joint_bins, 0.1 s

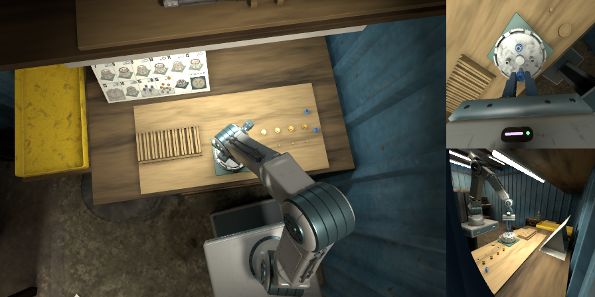R joints 17 21 30 126 -18 37 77, 447 59 137, 0 -1 -100, -77 -64 1, 16. Torso joints 565. Base. Camera 284 122 1128, 18 -5 -98, -23 -97 0

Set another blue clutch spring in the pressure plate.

127 128 128 129 127 127 129 27 128 128 128 128
